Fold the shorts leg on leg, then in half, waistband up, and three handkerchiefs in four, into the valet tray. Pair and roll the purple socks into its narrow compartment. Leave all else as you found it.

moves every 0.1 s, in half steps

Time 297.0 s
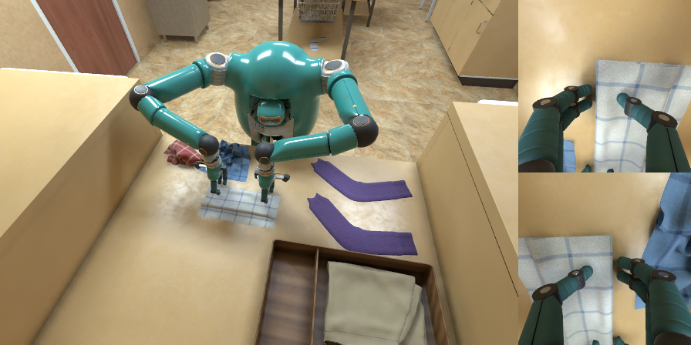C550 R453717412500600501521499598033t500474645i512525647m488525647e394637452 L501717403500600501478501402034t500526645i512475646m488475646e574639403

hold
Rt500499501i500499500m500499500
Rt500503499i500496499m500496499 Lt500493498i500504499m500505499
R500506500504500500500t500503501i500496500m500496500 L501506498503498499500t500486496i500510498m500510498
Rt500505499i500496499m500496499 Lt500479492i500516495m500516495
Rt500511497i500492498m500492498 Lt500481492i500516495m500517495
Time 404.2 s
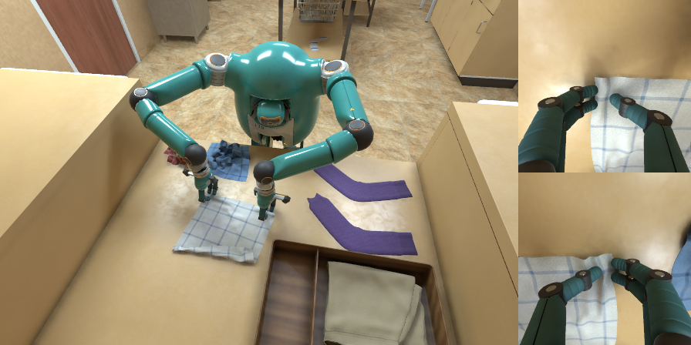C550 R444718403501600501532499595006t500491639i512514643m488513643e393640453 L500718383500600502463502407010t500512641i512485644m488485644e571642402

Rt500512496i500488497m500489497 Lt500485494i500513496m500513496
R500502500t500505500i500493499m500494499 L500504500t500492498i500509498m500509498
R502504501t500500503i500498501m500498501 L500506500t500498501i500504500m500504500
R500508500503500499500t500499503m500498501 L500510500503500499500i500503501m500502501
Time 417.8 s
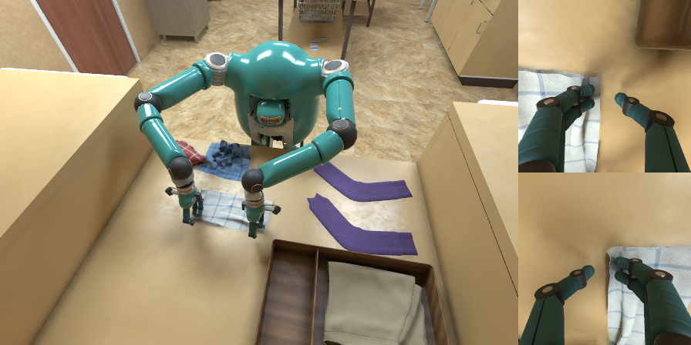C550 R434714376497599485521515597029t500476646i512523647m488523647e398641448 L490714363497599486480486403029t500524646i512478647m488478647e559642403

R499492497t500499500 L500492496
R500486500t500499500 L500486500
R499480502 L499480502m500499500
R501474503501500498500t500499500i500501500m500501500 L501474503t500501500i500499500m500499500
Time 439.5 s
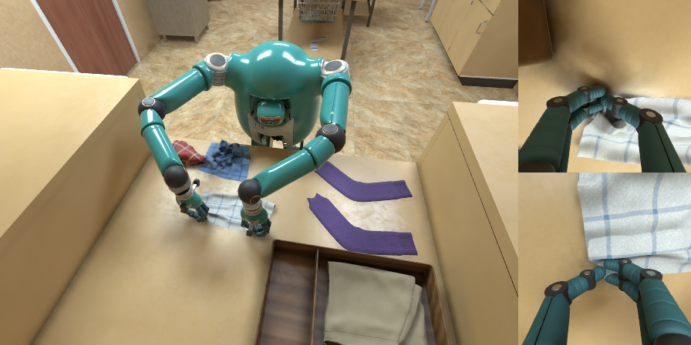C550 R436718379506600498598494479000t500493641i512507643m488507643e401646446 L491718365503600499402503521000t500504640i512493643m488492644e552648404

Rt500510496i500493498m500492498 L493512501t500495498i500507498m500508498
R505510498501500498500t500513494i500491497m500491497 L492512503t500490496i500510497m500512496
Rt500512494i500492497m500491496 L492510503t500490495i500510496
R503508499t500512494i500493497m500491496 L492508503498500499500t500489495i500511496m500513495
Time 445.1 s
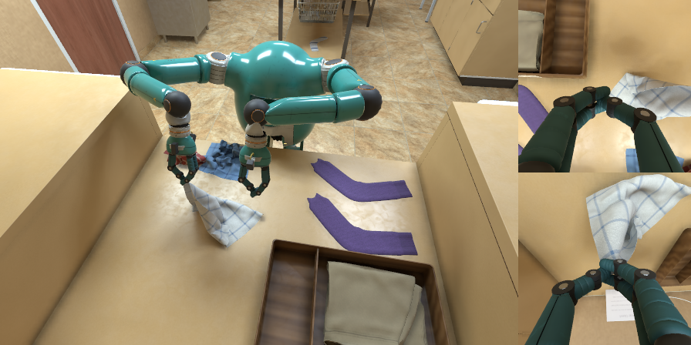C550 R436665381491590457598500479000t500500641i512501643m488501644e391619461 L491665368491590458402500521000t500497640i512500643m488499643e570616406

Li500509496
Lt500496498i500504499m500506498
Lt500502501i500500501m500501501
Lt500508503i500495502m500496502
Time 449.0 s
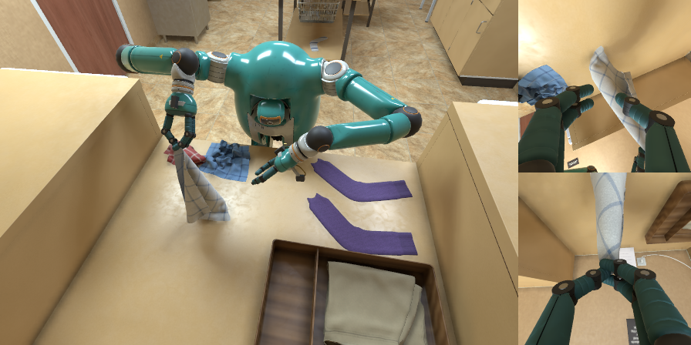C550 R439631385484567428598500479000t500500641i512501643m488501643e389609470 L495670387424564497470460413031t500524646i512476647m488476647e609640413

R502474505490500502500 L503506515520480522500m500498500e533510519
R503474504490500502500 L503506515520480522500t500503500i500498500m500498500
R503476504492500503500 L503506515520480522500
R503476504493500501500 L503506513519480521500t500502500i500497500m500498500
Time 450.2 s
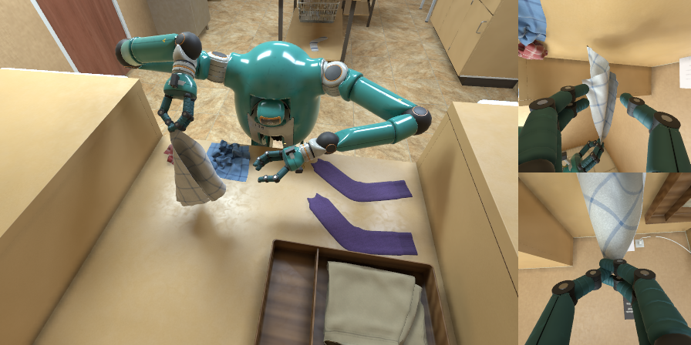C550 R440617387482554418598500479000t500500641i512501644m488500643e390606472 L496672395407532480520497402044t500531646i512470647m488470647e623648424

Rm500490495
hold
R500500500
hold
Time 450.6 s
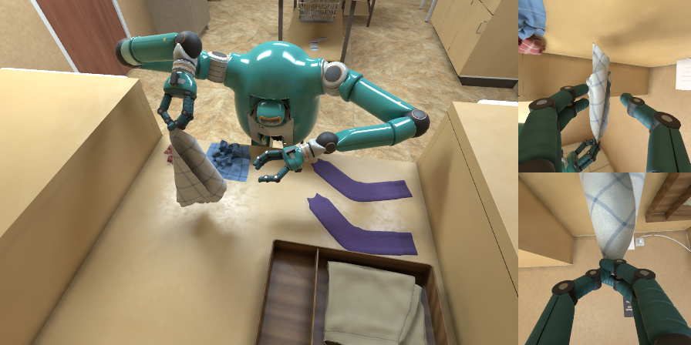C550 R440616387482553417598500479000t500500641i512501644m488500643e390606472 L496672395407531479522500402044t500531646i512469647m488470647e624651424

hold
hold
hold
hold
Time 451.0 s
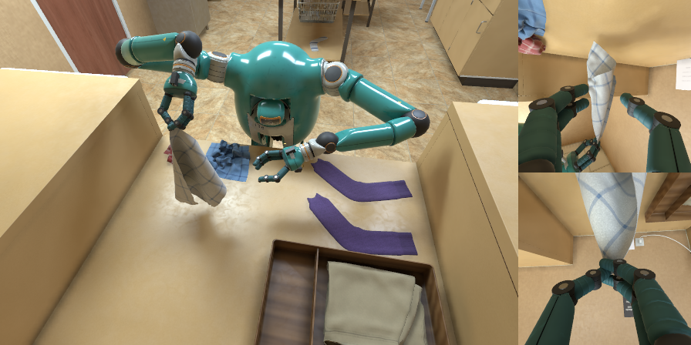C550 R440616387482553417598500479000t500500641i512501644m488500643e390606472 L496672395407531479522500402044t500531646i512469647m488470647e624651424

hold
hold
hold
hold
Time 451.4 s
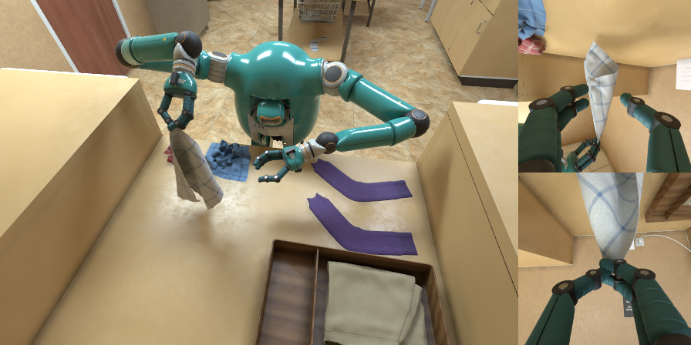C550 R440616387482553417598500479000t500500641i512501644m488500643e390606472 L496672395407531479522500402044t500531646i512469647m488470647e624651424

hold
hold
hold
hold
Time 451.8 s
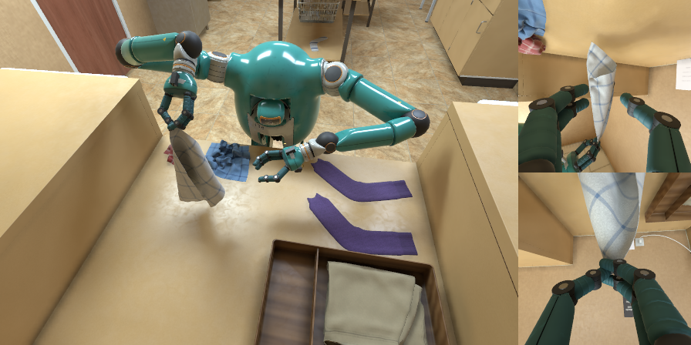C550 R440616387482553417598500479000t500500641i512501644m488500643e390606472 L496672395407531479522500402044t500531646i512469647m488470647e624651424

hold
hold
hold
hold
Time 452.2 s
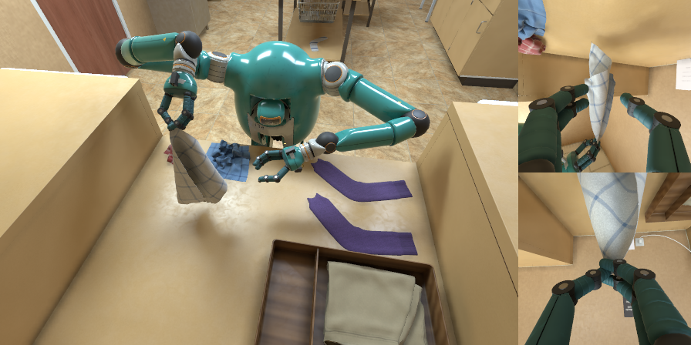C550 R440616387482553417598500479000t500500641i512501644m488500643e390606472 L496672395407531479522500402044t500531646i512469647m488470647e624651424

hold
hold
hold
hold
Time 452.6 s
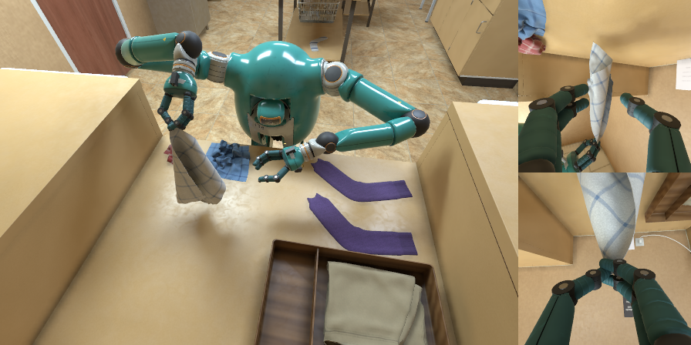C550 R440616387482553417598500479000t500500641i512501644m488500643e390606472 L496672395407531479522500402044t500531646i512469647m488470647e624651424

hold
hold
hold
hold
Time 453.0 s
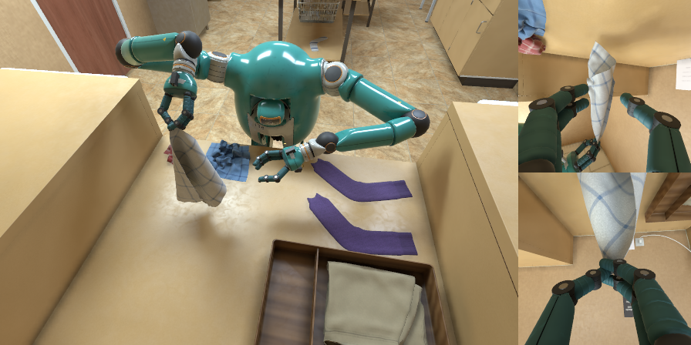C550 R440616387482553417598500479000t500500641i512501644m488500643e390606472 L496672395407531479522500402044t500531646i512469647m488470647e624651424

hold
hold
hold
hold
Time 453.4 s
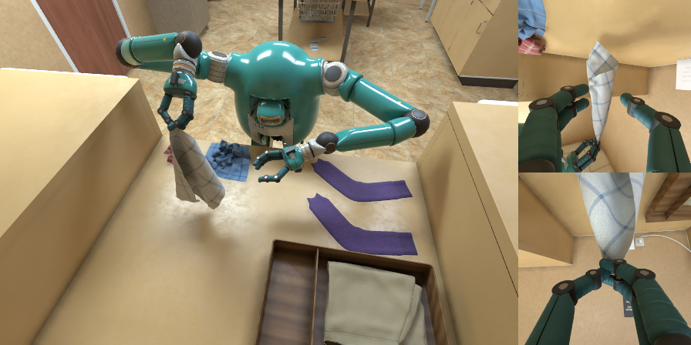C550 R440616387482553417598500479000t500500641i512501644m488500643e390606472 L496672395407531479522500402044t500531646i512469647m488470647e624651424

hold
hold
hold
hold
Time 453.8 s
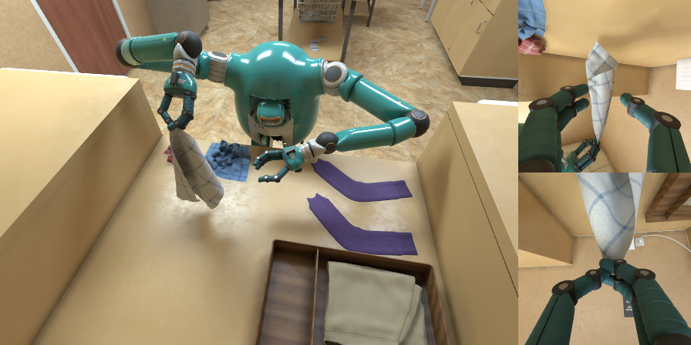C550 R440616387482553417598500479000t500500641i512501644m488500643e390606472 L496672395407531479522500402044t500531646i512469647m488470647e624651424

hold
hold
hold
hold
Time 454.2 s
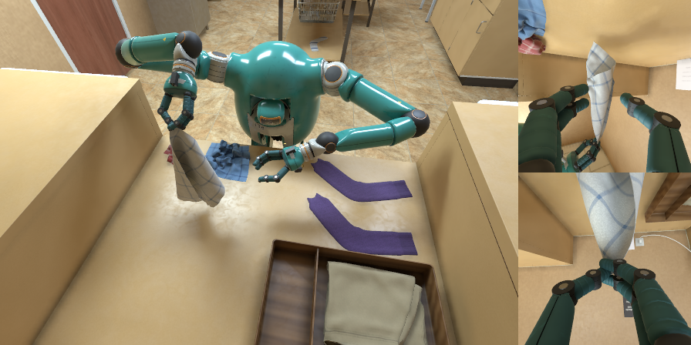C550 R440616387482553417598500479000t500500641i512501644m488500643e390606472 L496672395407531479522500402044t500531646i512469647m488470647e624651424

hold
hold
hold
hold
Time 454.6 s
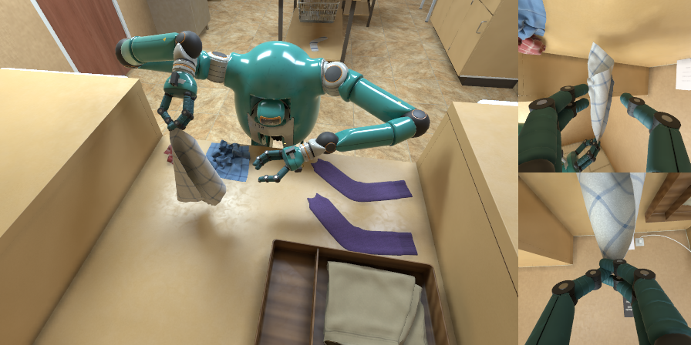C550 R440616387482553417598500479000t500500641i512501644m488500643e390606472 L496672395407531479522500402044t500531646i512469647m488470647e624651424

hold
hold
hold
hold
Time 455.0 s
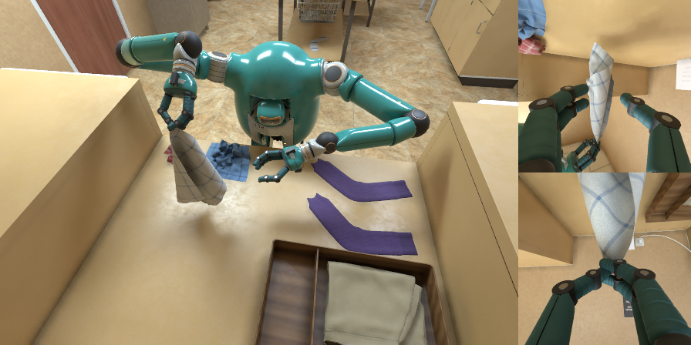C550 R440616387482553417598500479000t500500641i512501644m488500643e390606472 L496672395407531479522500402044t500531646i512469647m488470647e624651424

hold
hold
hold
hold
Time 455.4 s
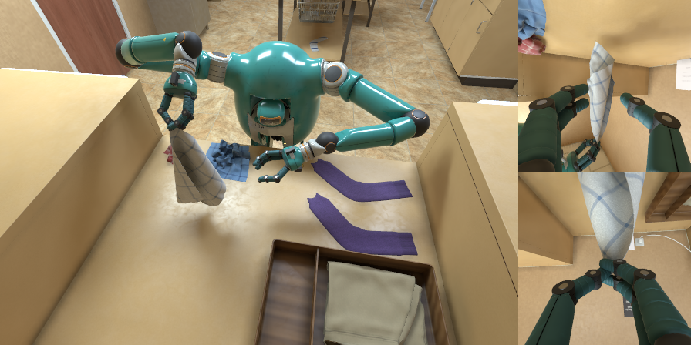C550 R440616387482553417598500479000t500500641i512501644m488500643e390606472 L496672395407531479522500402044t500531646i512469647m488470647e624651424

hold
hold
hold
hold
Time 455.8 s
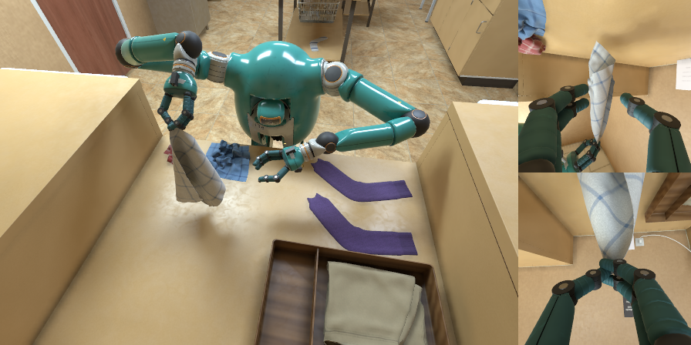C550 R440616387482553417598500479000t500500641i512501644m488500643e390606472 L496672395407531479522500402044t500531646i512469647m488470647e624651424

hold
hold
hold
hold
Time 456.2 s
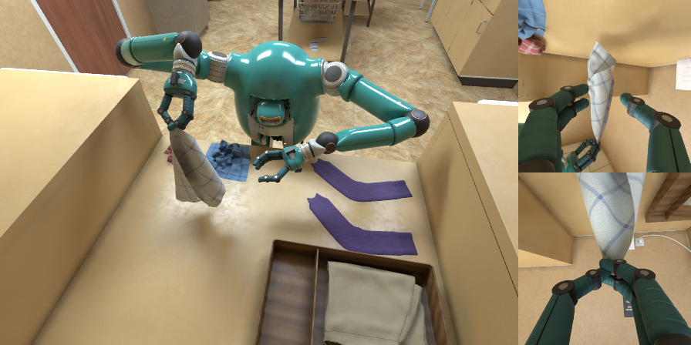C550 R440616387482553417598500479000t500500641i512501644m488500643e390606472 L496672395407531479522500402044t500531646i512469647m488470647e624651424

hold
hold
hold
hold
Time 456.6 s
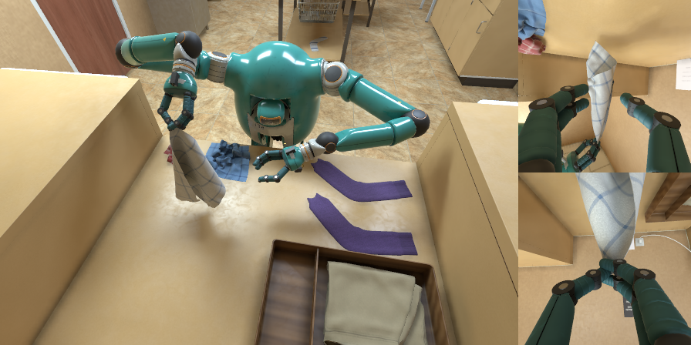C550 R440616387482553417598500479000t500500641i512501644m488500643e390606472 L496672395407531479522500402044t500531646i512469647m488470647e624651424

hold
L492502489501502503500i500501500
L487506478500506504500e483478485
L482508473499508506500e479468480
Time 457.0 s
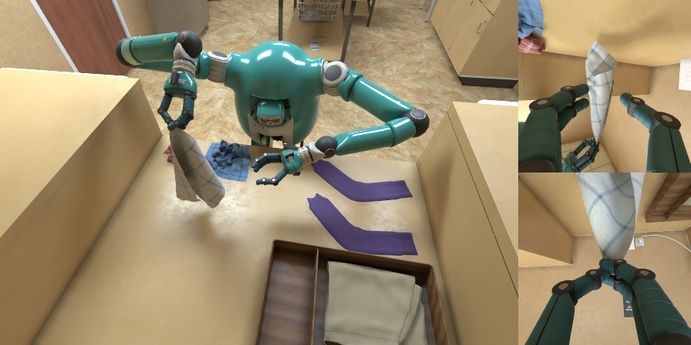C550 R440616387482553417598500479000t500500641i512501644m488500643e390606472 L494673392406529482519500402044t500531646i512470647m488470647e622650423

L483506471499508506500t500499500m500501500e479478480
L479508467499508506500e476524481
L473508464499510506500e471572486
L469508464498512508500i500501500
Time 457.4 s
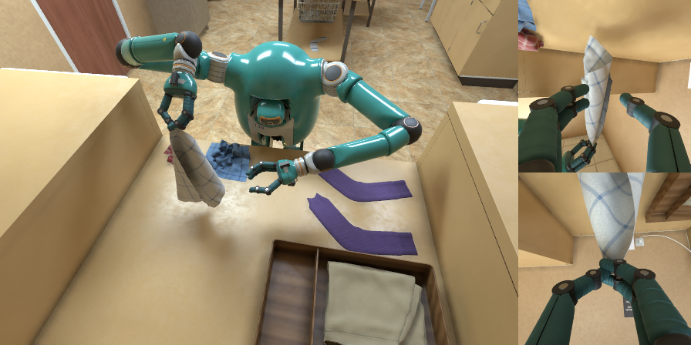C550 R440616387482553417598500479000t500500641i512501644m488500643e390606472 L489675385404524488512500401043t500531646i512470647m488470647e617654419

L461510462497514510500
L451512459498516513500t500499500m500501500
L440512463499514511500
L433510468500512509500i500501500
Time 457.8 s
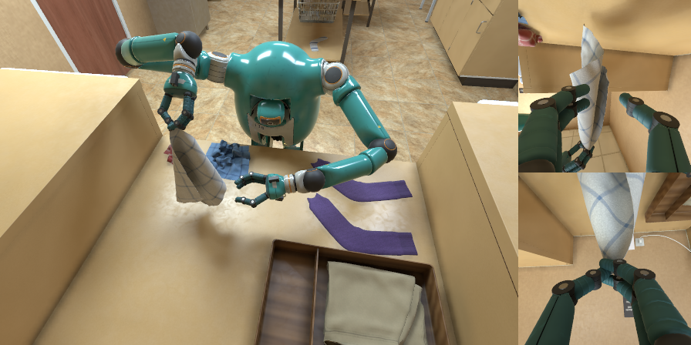C550 R440616387482553417598500479000t500500641i512501644m488500643e390606472 L478677377401517499501500400042t500530646i512471647m488471647e603674416

L429506475499510506500
L429508482499508506500
L429508486499508506500
L432506492502508505500
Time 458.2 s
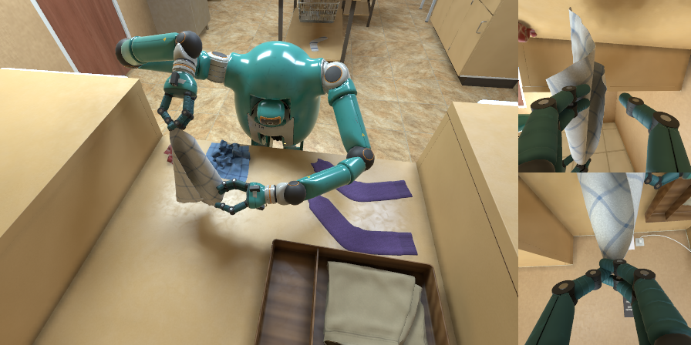C550 R440616387482553417598500479000t500500641i512501644m488500643e390606472 L463678374401511506494500400041t500530646i512472647m488471647e584680412

L453502496501504503500
L480500499
hold
hold
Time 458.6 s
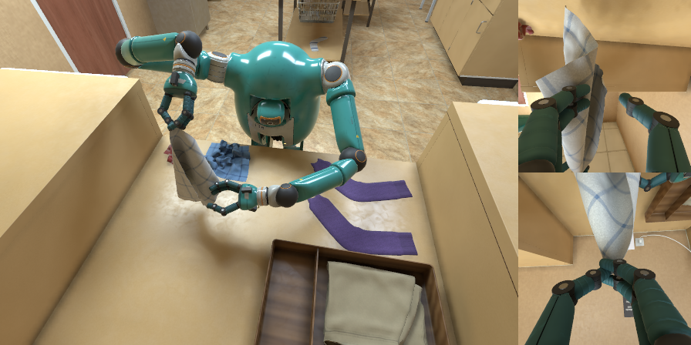C550 R441616387482553417598500479000t500500641i512501644m488500643e390606472 L458678374401511507493500400041t500530646i512472647m488471647e578680412

hold
hold
hold
hold
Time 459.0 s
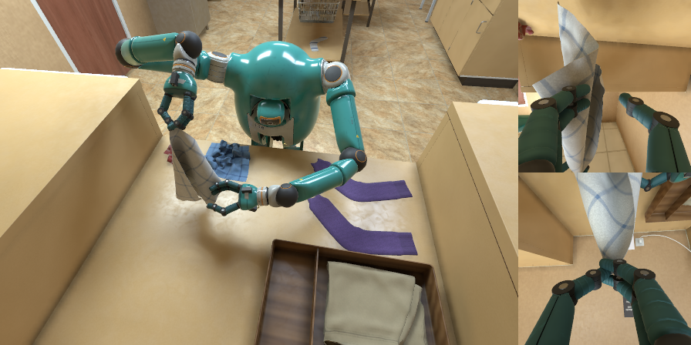C550 R440616387482553417598500479000t500500641i512501644m488500643e390606472 L458678374401511507493500400041t500530646i512472647m488471647e578680412

hold
hold
hold
hold
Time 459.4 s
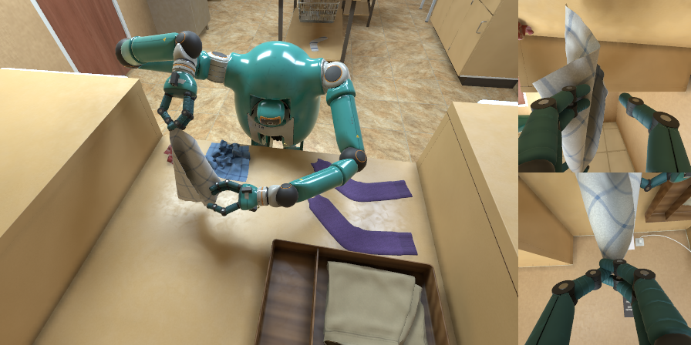C550 R440616387482553417598500479000t500500641i512501644m488500643e390606472 L458678374401511507493500400041t500530646i512472647m488471647e578680412

hold
hold
hold
hold
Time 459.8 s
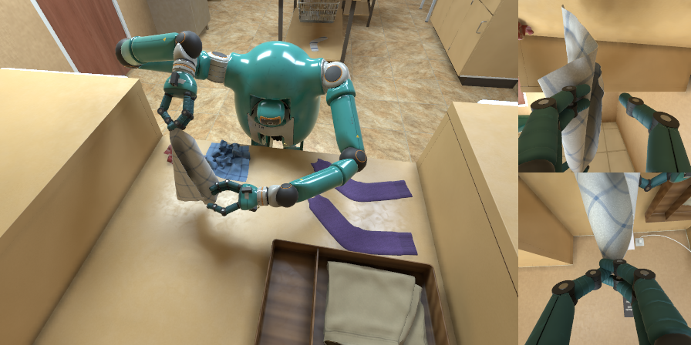C550 R440616387482553417598500479000t500500641i512501644m488500643e390606472 L458678374401511507493500400041t500530646i512472647m488471647e578680412

hold
hold
hold
hold
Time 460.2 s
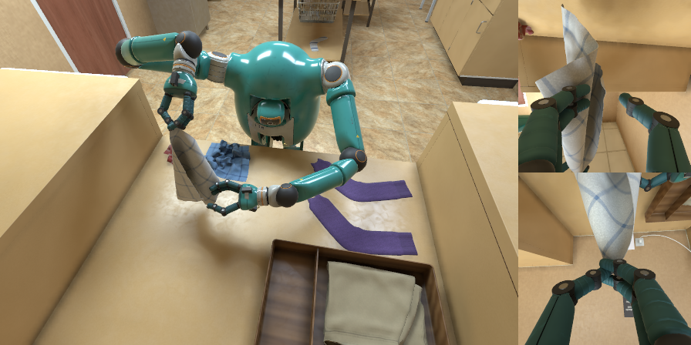C550 R440616387482553417598500479000t500500641i512501644m488500643e390606472 L458678374401511507493500400041t500530646i512472647m488471647e578680412

hold
hold
hold
hold
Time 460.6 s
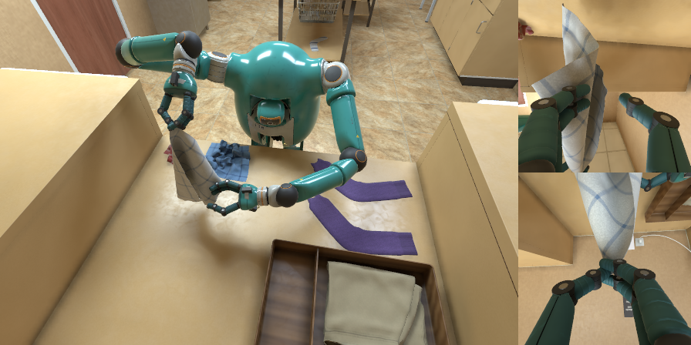C550 R440616387482553417598500479000t500500641i512501644m488500643e390606472 L458678374401511507493500400041t500530646i512472647m488471647e578680412

hold
hold
hold
hold
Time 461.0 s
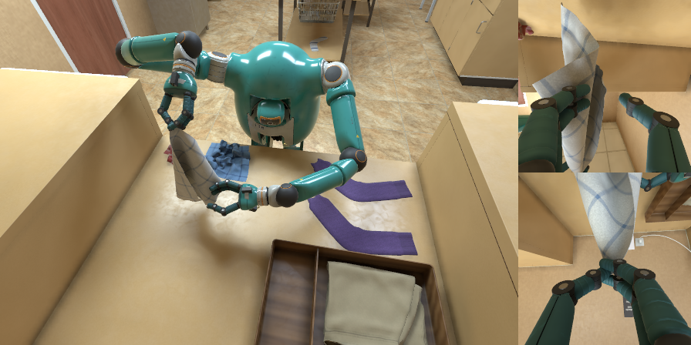C550 R440616387482553417598500479000t500500641i512501644m488500643e390606472 L458678374401511507493500400041t500530646i512472647m488471647e578680412

hold
hold
hold
hold
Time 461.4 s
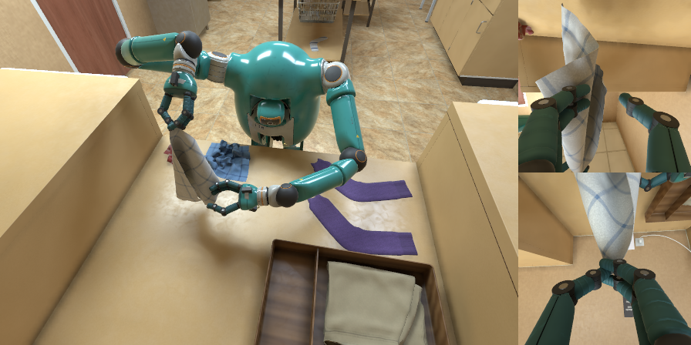C550 R440616387482553417598500479000t500500641i512501644m488500643e390606472 L458678374401511507493500400041t500530646i512472647m488471647e578680412

hold
hold
hold
hold
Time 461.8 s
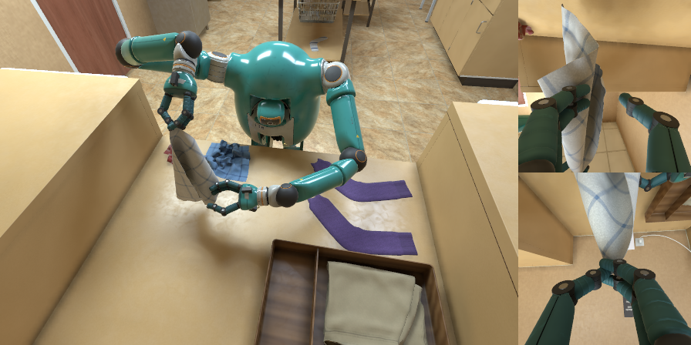C550 R440616387482553417598500479000t500500641i512501644m488500643e390606472 L458678374401511507493500400041t500530646i512472647m488471647e578680412

hold
hold
hold
hold
hold
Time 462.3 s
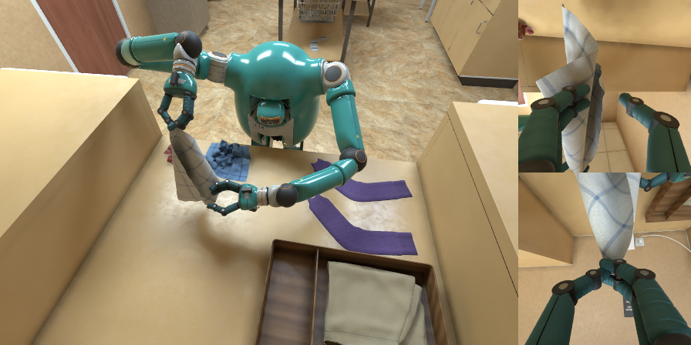C550 R440616387482553417598500479000t500500641i512501644m488500643e390606472 L458678374401511507493500400041t500530646i512472647m488471647e578680412

hold
hold
hold
hold
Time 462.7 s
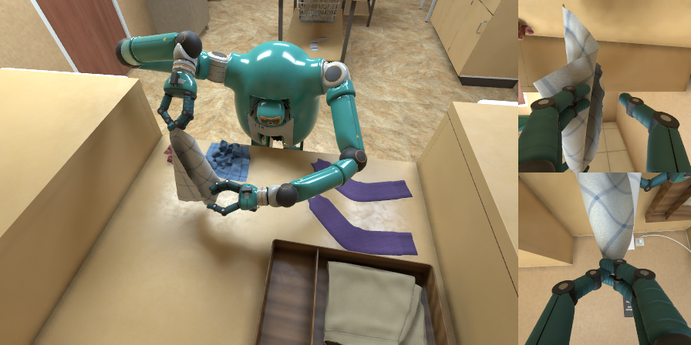C550 R440616387482553417598500479000t500500641i512501644m488500643e390606472 L458678374401511507493500400041t500530646i512472647m488471647e578680412

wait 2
L494496495
L488494492
L484494492
L481496493
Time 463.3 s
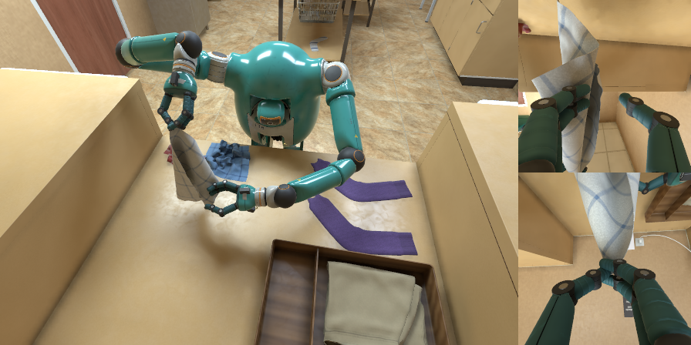C550 R440616387482553417598500479000t500500641i512501644m488500643e390606472 L456677372401511507493500400041t500530646i512472647m488471647e575679411

L481498493
L482498495
L480500499
L478500500
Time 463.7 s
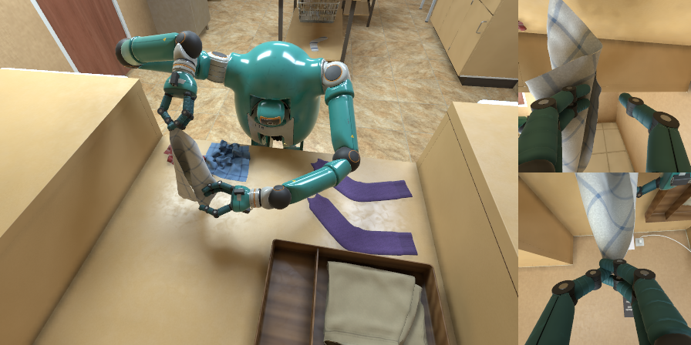C550 R440616387482553417598500479000t500500641i512501644m488500643e390606472 L452677371401511507493500400041t500530646i512472647m488471647e571678410

L478502500
L477502502
L479502501
L479502501
